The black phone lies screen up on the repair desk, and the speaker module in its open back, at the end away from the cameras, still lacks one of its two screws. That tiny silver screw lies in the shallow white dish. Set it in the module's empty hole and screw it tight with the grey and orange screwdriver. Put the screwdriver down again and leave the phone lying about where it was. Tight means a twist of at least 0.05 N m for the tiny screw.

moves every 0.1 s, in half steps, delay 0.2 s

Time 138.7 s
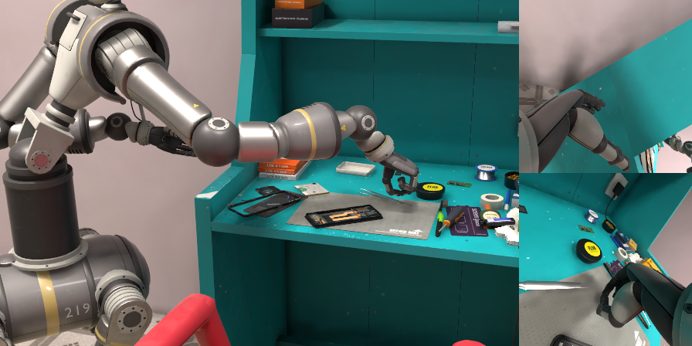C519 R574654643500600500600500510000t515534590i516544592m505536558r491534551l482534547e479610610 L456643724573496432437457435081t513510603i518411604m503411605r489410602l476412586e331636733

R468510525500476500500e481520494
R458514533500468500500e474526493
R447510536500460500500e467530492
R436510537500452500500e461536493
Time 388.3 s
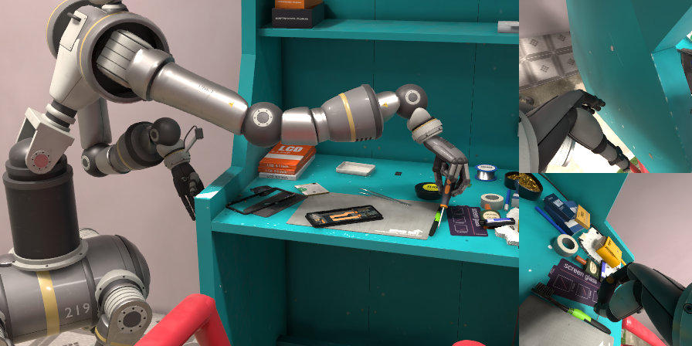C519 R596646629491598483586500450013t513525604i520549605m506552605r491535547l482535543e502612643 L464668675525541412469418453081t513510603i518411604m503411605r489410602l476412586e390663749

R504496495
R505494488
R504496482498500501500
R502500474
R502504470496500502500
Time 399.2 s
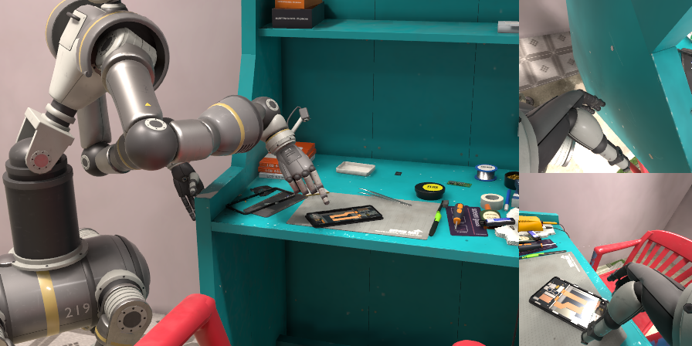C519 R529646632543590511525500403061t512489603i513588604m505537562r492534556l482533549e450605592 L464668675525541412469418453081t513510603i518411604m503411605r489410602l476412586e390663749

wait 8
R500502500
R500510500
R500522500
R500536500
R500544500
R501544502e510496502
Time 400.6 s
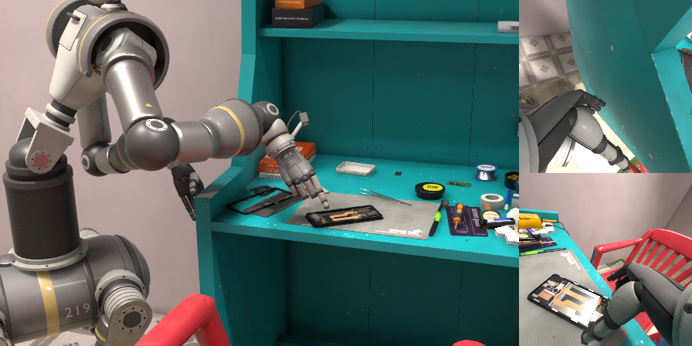C519 R529650632542590511525500403061t512489603i513588604m505537562r492534556l482533549e450605593 L464668675525541412469418453081t513510603i518411604m503411605r489410602l476412586e390663749

R501538502
R500526500
R500516500
R500508500
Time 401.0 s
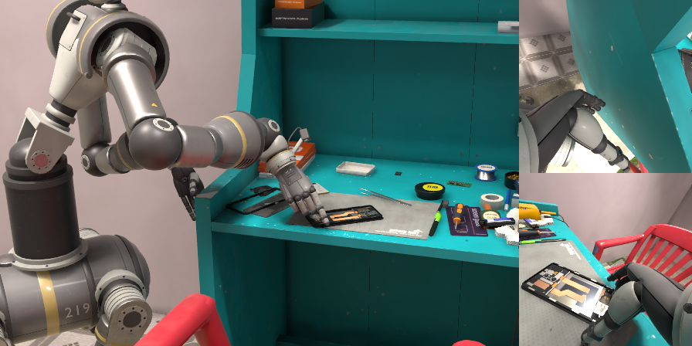C519 R529658632543590511525500403061t512489603i513588604m505537562r492534556l482533549e452605593 L464668675525541412469418453081t513510603i518411604m503411605r489410602l476412586e390663749

hold
hold
Rt501504501i500499500
Rt500509501i499496501
Rt500510501i499495501
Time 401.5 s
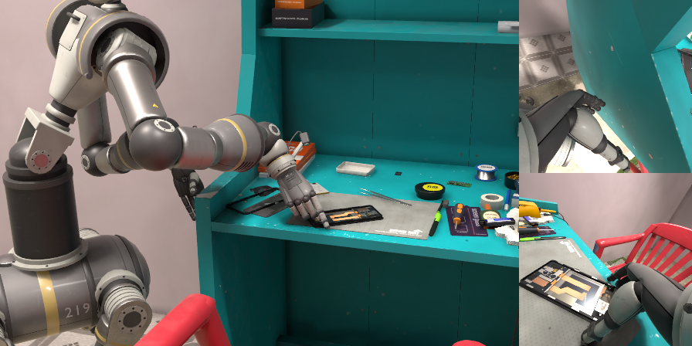C519 R529659632543590511525500403060t512490603i513588604m505537562r492534556l482533549e452605593 L464668675525541412469418453081t513510603i518411604m503411605r489410602l476412586e390663749

Rt500508501i500496500
Rt500507501
Rt500507500i500503499
Ri500505499
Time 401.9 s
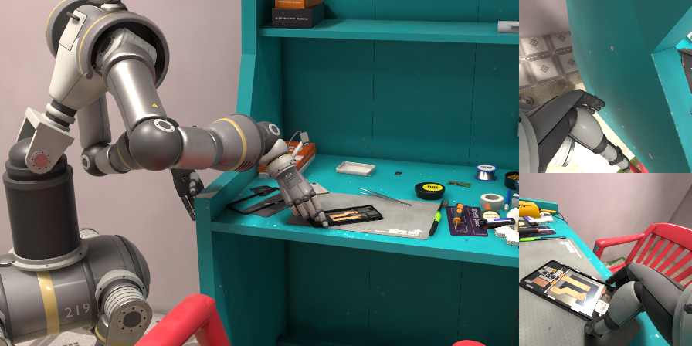C519 R529659632543590511525500403046t513500605i513580606m505537562r492534556l482533549e452605593 L464668675525541412469418453081t513510603i518411604m503411605r489410602l476412586e390663749

hold
Ri500499500
Rt499511501i500490502m500500498r500500498l501500499
Rt500517500i501484502m500500497l501500498
Rr500500497
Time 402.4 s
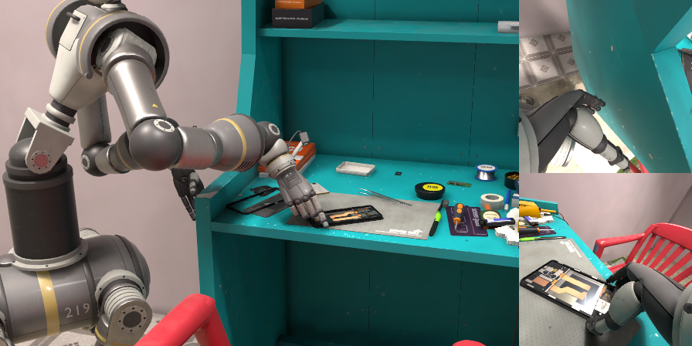C519 R529659632543590511525500403045t514502604i513583606m505537562r492534556l482533549e452605593 L464668675525541412469418453081t513510603i518411604m503411605r489410602l476412586e390663749

Ri500488501m500500497l501500498
Rr500500498l501500498
Rm500500497r500500498
Rr500500498l500500498
hold
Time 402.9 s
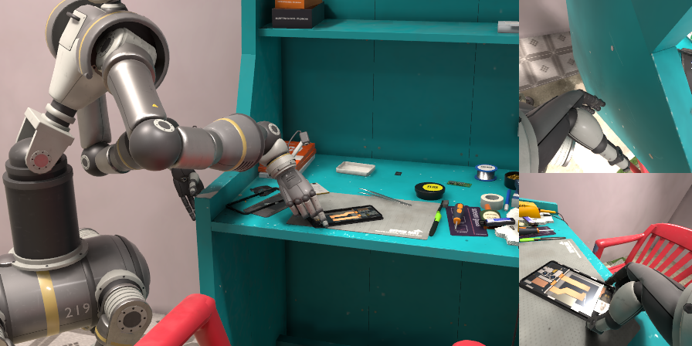C519 R529659632543590511525500403042t513503605i513579607m505537558r492534552l483533547e452605593 L464668675525541412469418453081t513510603i518411604m503411605r489410602l476412586e390663750

Rm500500498r500500498l500500498
R499502498500498500500
R497500495
R500500482500494500500m500500498r500501498l500501499
R504500469500488500500
R512500458500484500500
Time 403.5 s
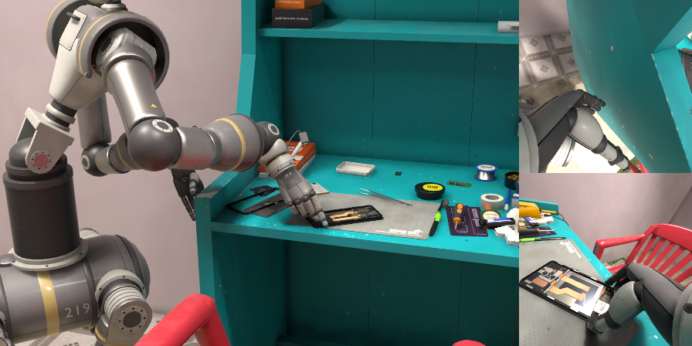C519 R529659631543590511526500403042t514503605i513578607m505537555r492534549l483533544e451605593 L464668675525541412469418453081t513510603i518411604m503411605r489410602l476412586e390663750

R519500454500482500500
R521500453500480500500e467494492
R520500451500480500500i500491501m500501499r499501499l500501499e471490492
R520500451500482500500
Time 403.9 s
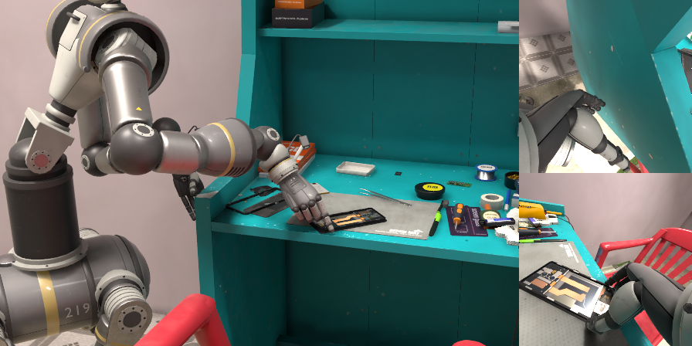C519 R531659623541590516536500407042t514503605i513577607m505537553r492534548l482534543e442606591 L464668675525541412469418453081t513510603i518411604m503411605r489410602l476412586e390663749

R520500451499482498500
R519502454497482499500t501518499r500501499
R517502460498484501500t500511500i500499500m500500501r500501500l500500501
R514504470500488500500
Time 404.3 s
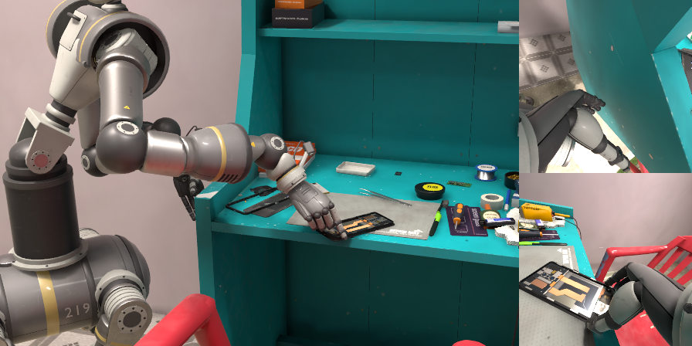C519 R536659612538590523551500414042t514503605i513577607m505538552r491535547l482535542e436605590 L464668675525541412469418453081t513510603i518411604m503411605r489410602l476412586e390663749

R509504482t500513500i500497500m500499502r500500501
R503502492500498500500
Rt500515500i500494501
Rt500516500i500492501
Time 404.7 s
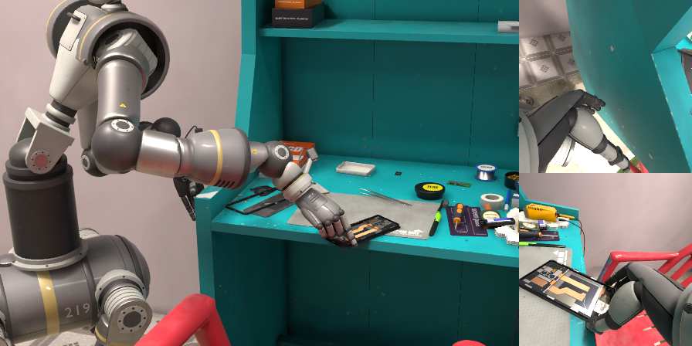C519 R538659607536590525557500418043t514503604i513578607m505538553r491536547l482535543e435604589 L464668675525541412469418453081t513510603i518411604m503411605r489410602l476412586e390663749

hold
Ri500491501m500501499
Rt500507500i500496501
Rt500499500i500501500m500499500
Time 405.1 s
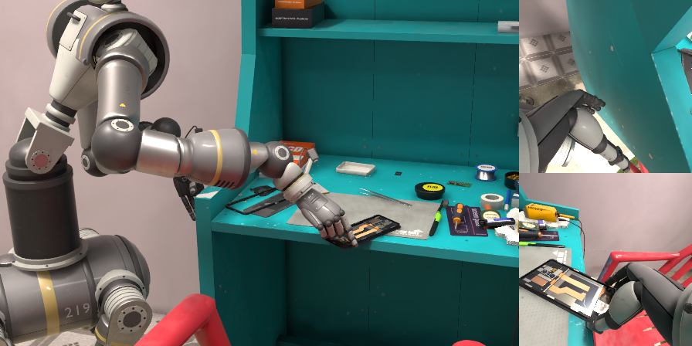C519 R538659606535590526558501418042t514503605i513578607m505537554r491536548l482535543e435604589 L464668675525541412469418453081t513510603i518411604m503411605r489410602l476412586e390663749

Rm500499501
Rt500499500i500501500
Rt500499500i500501500
Rt500498500i500502499
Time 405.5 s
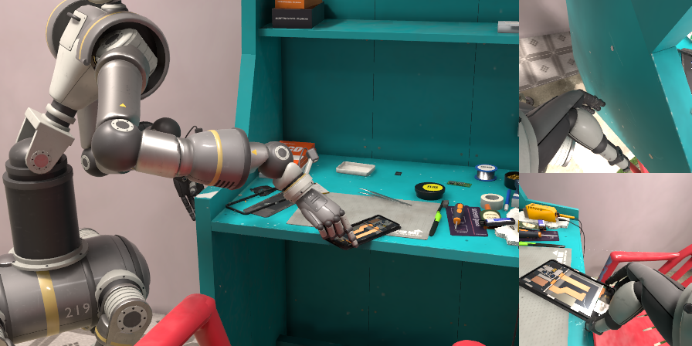C519 R538659606535590525558500418044t514501605i513579607m505537554r491536548l482535543e435604589 L464668675525541412469418453081t513510603i518411604m503411605r489410602l476412586e390663749

Rt500494500i500503499m500500501r500500501l500500501
Rt499489499i500506498m500500504r500498503l501498502
Ri500508498m500500505l500499502
Ri500508498m500500505r500498503l501499504
Ri500507498m500500504r500499503l500499504
Rm500500503r500500502
Rr500500502
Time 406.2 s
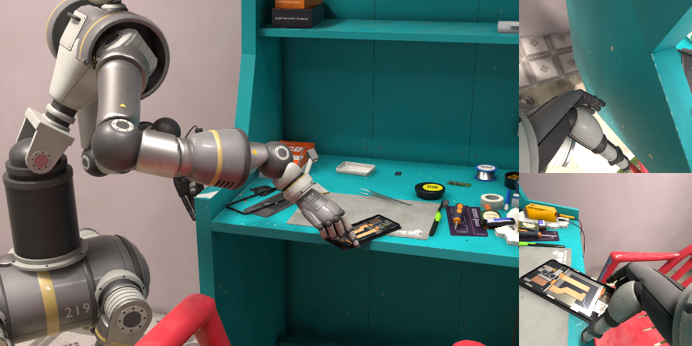C519 R538659606536590525558500418059t513490603i513586605m505537560r492533551l482533547e435604589 L464668675525541412469418453081t513510603i518411604m503411605r489410602l476412586e390663749

Rr500500502l500500501
hold
Rl501500501
Rr500501501
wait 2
R496494497
R492484493e489492497
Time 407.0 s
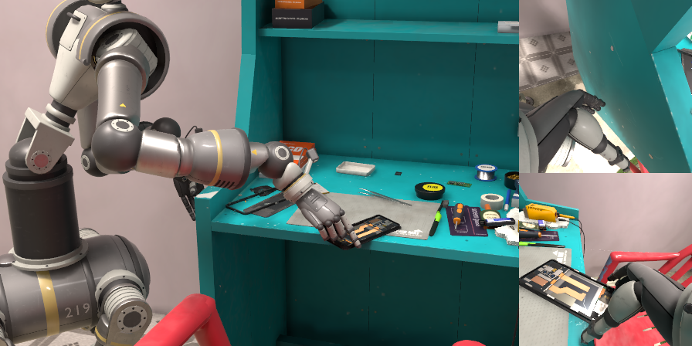C519 R538659606536590525558500418061t513490603i513589604m505537562r492534555l482533550e435604589 L464668675525541412469418453081t513510603i518411604m503411605r489410602l476412586e390663749

R485476488506502499500
R477474482516508501500
R470484477530516502500
R469494475544524502500
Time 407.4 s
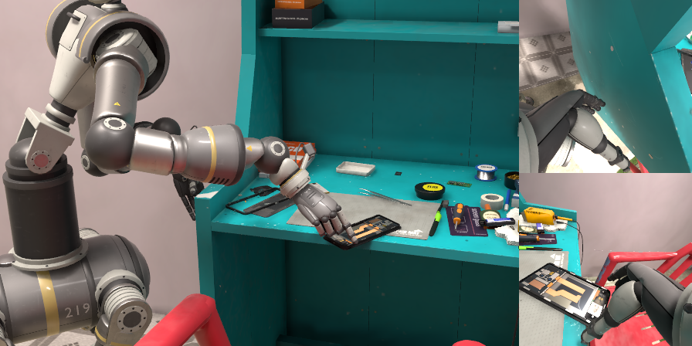C519 R536655605536589528556503417061t513490603i513589604m505537562r492534555l482533550e432603589 L464668675525541412469418453081t513510603i518411604m503411605r489410602l476412586e390663749

R468502473553528502500
R468504473558530504500e461512507
R469506475558530504500
R471510479558530504500
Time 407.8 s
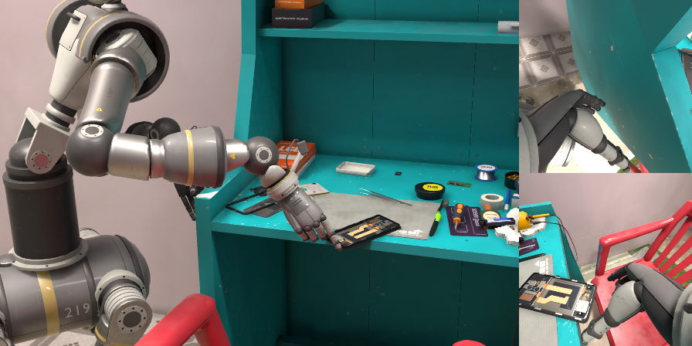C519 R529654599543573553538538416061t513490603i513589604m505537562r492534555l482533550e421606590 L464668675525541412469418453081t513510603i518411604m503411605r489410602l476412586e390663749

R478514484558532504500
R488514490558532504500
R496518497558530504500
R501520502558530504500
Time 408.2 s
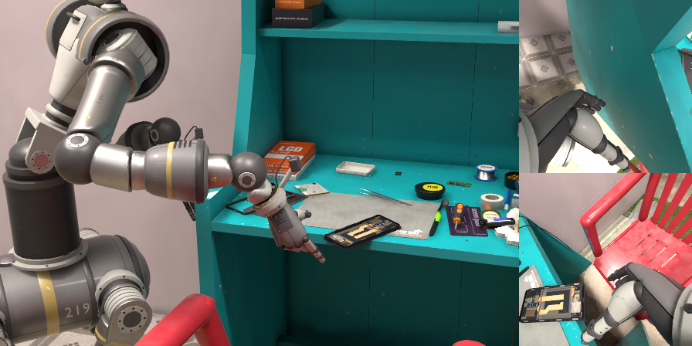C519 R524656596556548568518573434061t513490603i513589604m505537562r492534555l482533550e416612593 L464668675525541412469418453081t513510603i518411604m503411605r489410602l476412586e390663749

R502520504558530504500
R501520506558530504500
R501518506555530503500
R502516504551528503500
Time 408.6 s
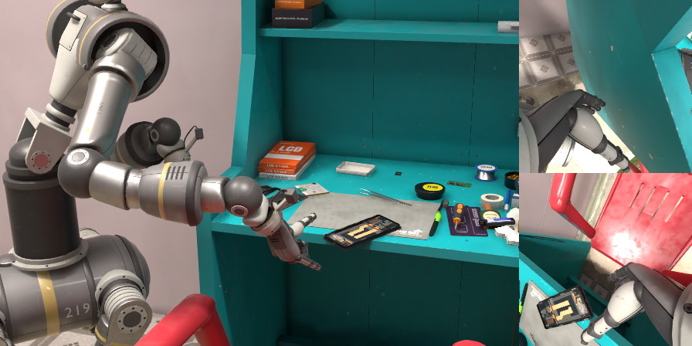C519 R525658597569522569505593465061t513490603i513589604m505537562r492534555l482533550e416619596 L464668675525541412469418453081t513510603i518411604m503411605r489410602l476412586e390663749

R502512504538520503500
R502508504523512502500
R501504502512506501500
hold
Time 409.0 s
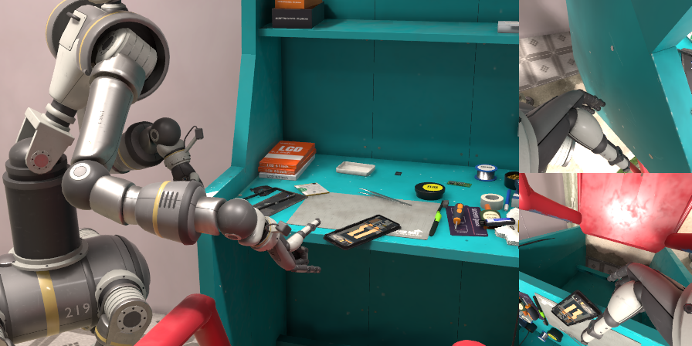C519 R526661597581502559500600497061t513490603i513589604m505537562r492534555l482533550e416627601 L464668675525541412469418453081t513510603i518411604m503411605r489410602l476412586e390663749

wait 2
Rm500500501
Ri502500500m500501510
Ri505500500m499511529
Ri506501500m499537540
Ri505501500m500549532
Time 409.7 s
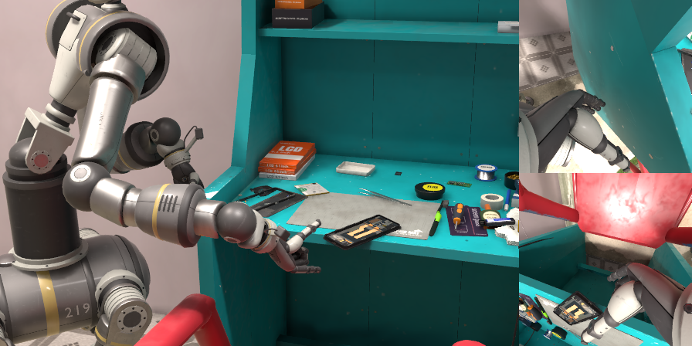C519 R526661597582500558500600500060t513490603i513589604m505536564r492534555l482533550e416628602 L464668675525541412469418453081t513510603i518411604m503411605r489410602l476412586e390663749

Rm501542515
Rm501524502
hold
hold
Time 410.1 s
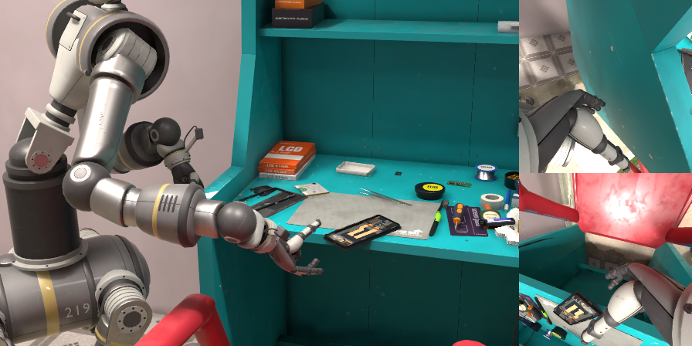C519 R526661597582500558500600500081t513490603i519590604m504580606r492534555l482533550e416628602 L464668675525541412469418453081t513510603i518411604m503411605r489410602l476412586e390663749

R504500503t500503501i500493501m500495500
R507500505t500506501i500491501m500493500
R514500509t500509501m500490500
R517500511t500511500i501494500m500490500
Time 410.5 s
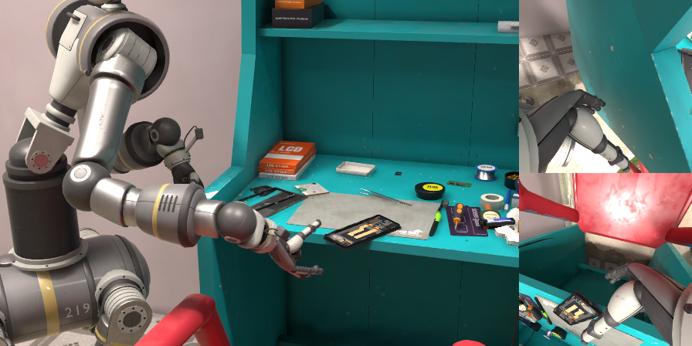C519 R526661598582500558500600500081t513491604i519586605m505587605r492534555l482533550e417628602 L464668675525541412469418453081t513510603i518411604m503411605r489410602l476412586e390663749

R518500513t500511500i501493500m500489500
R518500513t500511500i500490500m501489500
R519500515t500511500i500489500m501488500
R519500515t500506500i500489500m500495500
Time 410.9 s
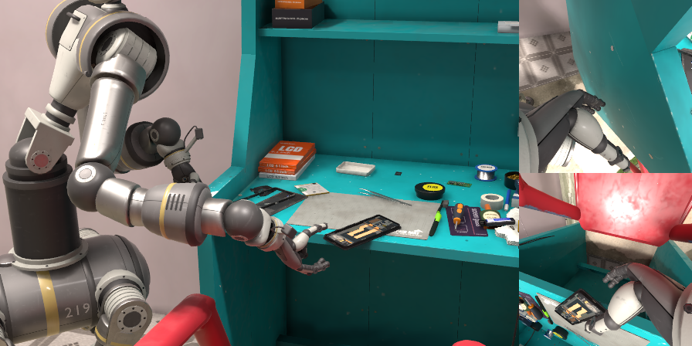C519 R529661600582500558500600500062t513502604i520578605m505576605r492534555l482533550e419628602 L464668675525541412469418453081t513510603i518411604m503411605r489410602l476412586e390663749

R520498512t500504500i500495500m500495500
R520500512t500503500i500495500m500495500e515494494
R518500513t500504500i500495500
R518500513t500504500m500496500
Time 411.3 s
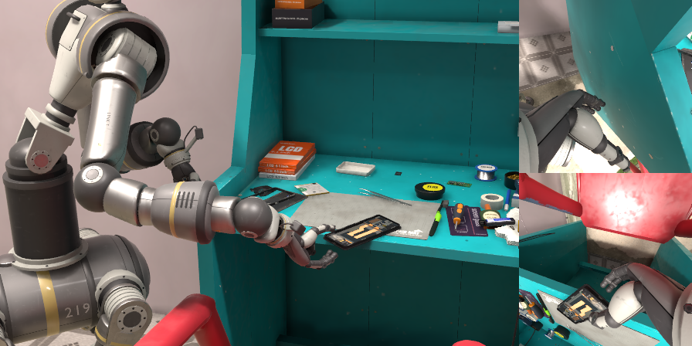C519 R534661603582500558500600500041t513511604i520565605m505565605r492534555l482533550e423628601 L464668675525541412469418453081t513510603i518411604m503411605r489410602l476412586e390663749

R514500511t500504500
R510500506t500504500
R505500504t500510498i499495499m500495498r500500499l500500499
Rt500501500i500499500m500499500r500499500l500501500
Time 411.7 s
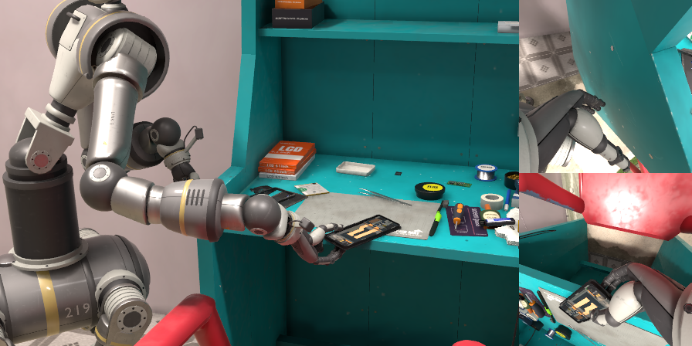C519 R537661605582500558500600500033t513515605i520561605m505561605r492534555l482533550e425628601 L464668675525541412469418453081t513510603i518411604m503411605r489410602l476412586e390663749

Rt500504500i500498500m500498500r500499500l500501500
Rt500497501i500502501m500502501r500500501l500500501
Rt500500501i500499500m500499500
Rt500503500i500496500m500496500
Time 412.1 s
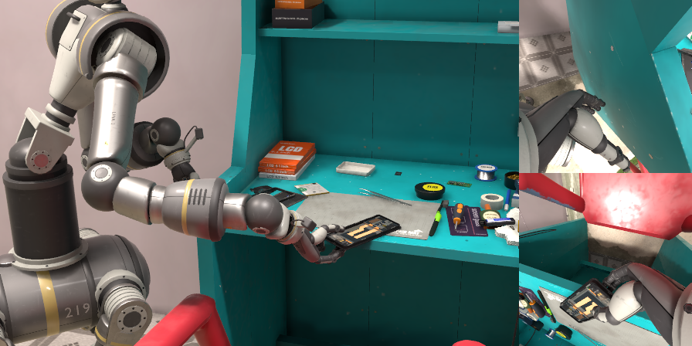C519 R538661606582500558500600500025t513520604i520558605m505558605r492533555l482533550e426628601 L464668675525541412469418453081t513510603i518411604m503411605r489410602l476412586e390663749

Rt500505500i500495500
Rt500506499i500496500m500496500
Rt500505500i500495500m500496500
Rt500504500i500495500m500496500
Rt500503500i500495500m500496500
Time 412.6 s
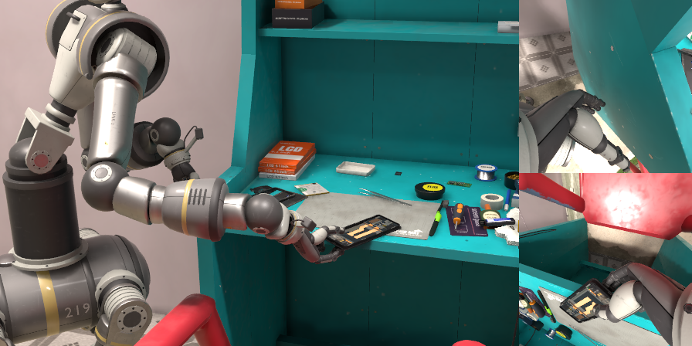C519 R538661606582500558500600500018t513524604i520555605m505555605r492534556l482533550e426628601 L464668675525541412469418453081t513510603i518411604m503411605r489410602l476412586e390663749

Rt500504500i500495500m500496500
Rt500504500i500495500m500496500
Rt500504500i500495500m500496500
Rt500505500i500498500m500495500
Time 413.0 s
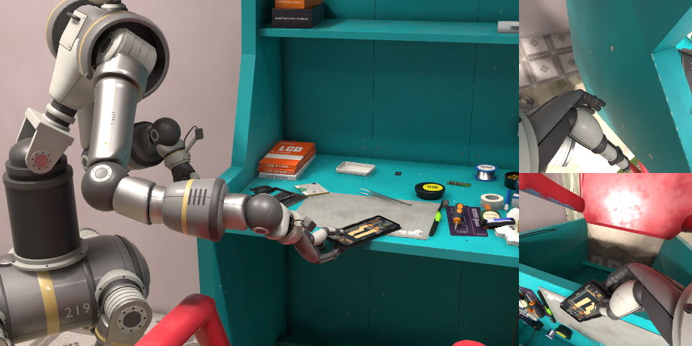C519 R538661606582500558500600500009t513528604i520549605m505550605r492534556l482533550e426628601 L464668675525541412469418453081t513510603i518411604m503411605r489410602l476412586e390663749

Rt499500500i500500499m500495500
Rt500508497i499495498m499497498r500500499l500500499
Rt502519492i498489496m499493495r500500498l500500498
Rt504530485i496485494m499489492r500500497l501500498
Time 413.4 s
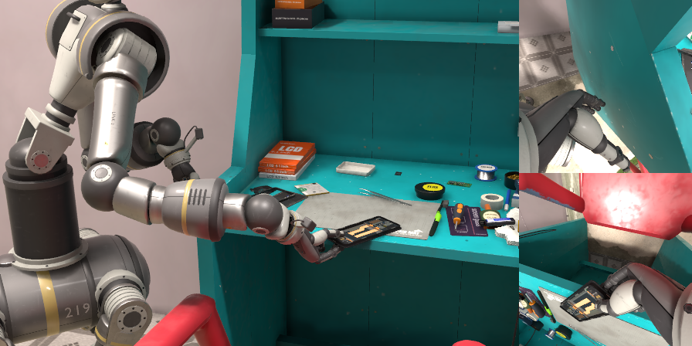C519 R538661606582500558500600500005t513530605i520547606m506547606r492534556l482533551e425628601 L464668675525541412469418453081t513510603i518411604m503411605r489410602l476412586e390663749

Rt504531484i496484493m499486492l501500498
Rt504530484i497483492r500500498l501500498
Ri500483492r500500498
R500496500r500500498l500500498
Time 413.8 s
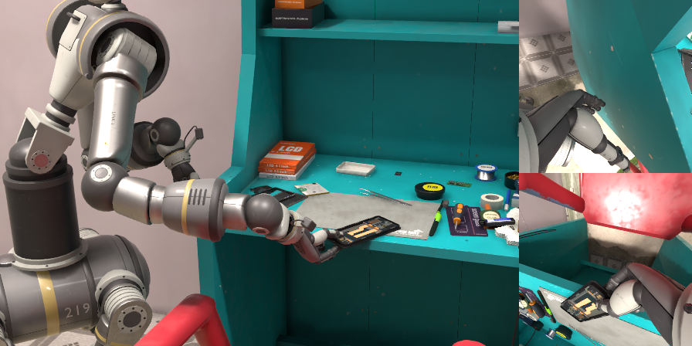C519 R538661606582500558500600500001t512532604i517546605m506546604r492534553l483533548e426628601 L464668675525541412469418453081t513510603i518411604m503411605r489410602l476412586e390663749

R500490500r500500498l500500498
R500480500499500498500r500500498
R500472500495500496500r500500498l500500498
R500466500484500486500
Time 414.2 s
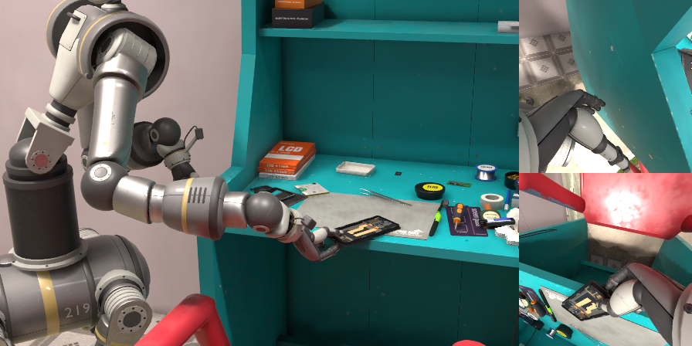C519 R538660606582501558500600500001t512532604i518546606m505546604r492533551l482533546e425627601 L464668675525541412469418453081t513510603i518411604m503411605r489410602l476412586e390663749

R500468500468500478500
R499470498455500469500r500501498l500501499
R500472500447500462500
R500474500441500459500
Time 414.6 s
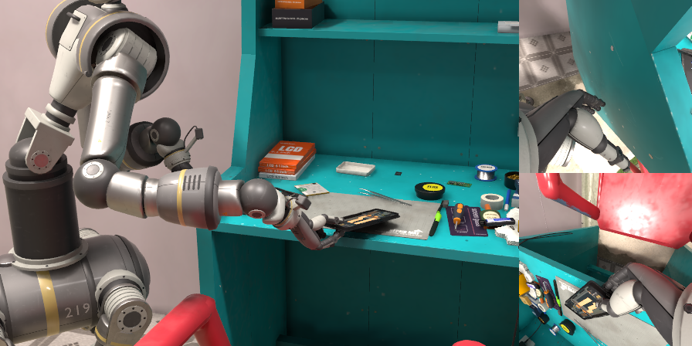C519 R538652606582501558515596477001t513532604i518546606m505546604r492533549l482533544e420626600 L464668675525541412469418453081t513510603i518411604m503411605r489410602l476412586e390663749

R500476500438500458500
R500478500438498458500t504530484r499501499l500501499
R500480500438498458500
R500484500439498459500
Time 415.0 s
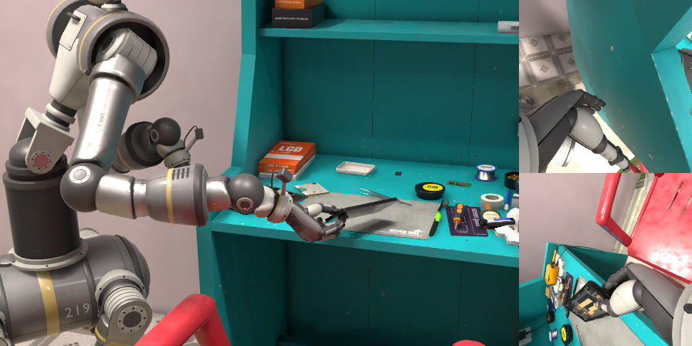C519 R538648606582502558539572443001t512532604i518546606m505546604r492534548l482534544e415629603 L464668675525541412469418453081t513510603i518411604m503411605r489410602l476412586e390663749

R500486500439498459500
R500490500437498460500
R500492500437496460500
R500494500437494460500
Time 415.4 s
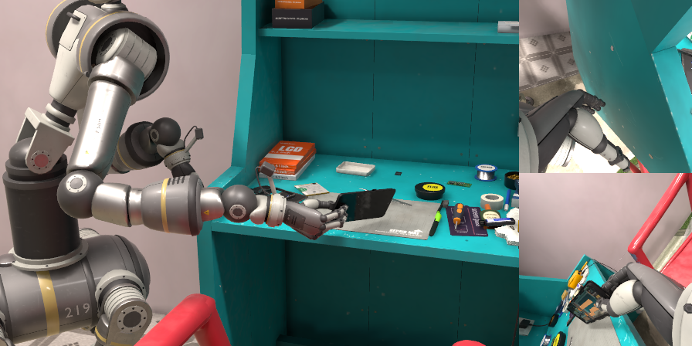C519 R538644606581506558556517419001t512532604i518546606m505546604r491535547l482535543e411635609 L464668675525541412469418453081t513510603i518411604m503411605r489410602l476412586e390663749

R500496500437494460500
R500500500437494460500
R500502500438492462500e528504497
R500506500438492462500
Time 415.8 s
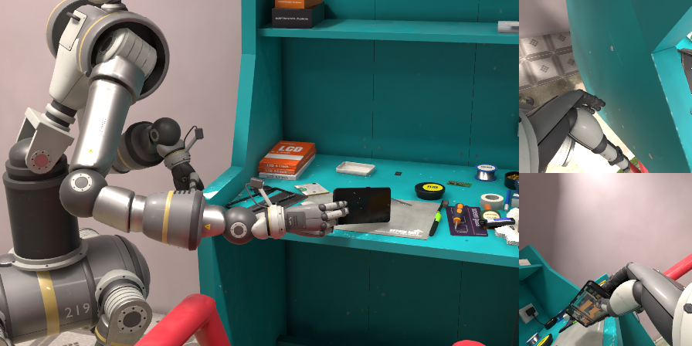C519 R538644606581510558557461427001t512532604i518546606m505546604r491535547l482535543e415633606 L464668675525541412469418453081t513510603i518411604m503411605r489410602l476412586e390663749

R501508502436490463500
R501510502436488463500
R500512500437488465500t503529484r500501500
R500514500438488467500
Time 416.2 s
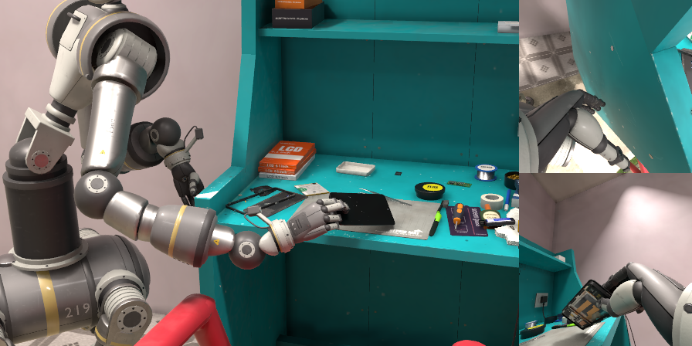C519 R538646606580516558544419461001t513532604i518546606m505546604r491535547l482535543e423633605 L464668675525541412469418453081t513510603i518411604m503411605r489410602l476412586e390663749

R500514500441486468500
R500518500451488474500
R500522500465490480500
R498526501478494489500
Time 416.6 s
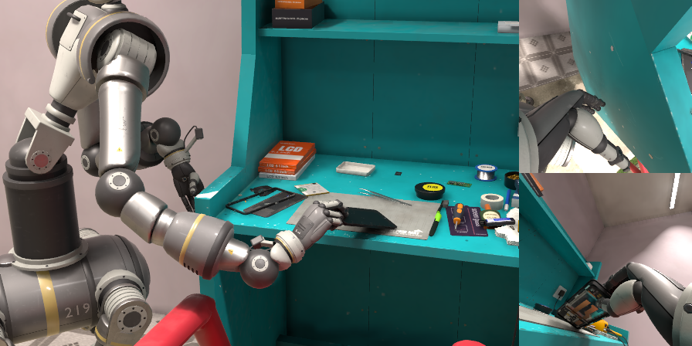C519 R538649606579522557527404500001t512533604i518546606m505546605r491536547l482535543e431632604 L464668675525541412469418453081t513510603i518411604m503411605r489410602l476412586e390663749

R501530502
R501528502
R501528502
R500526500
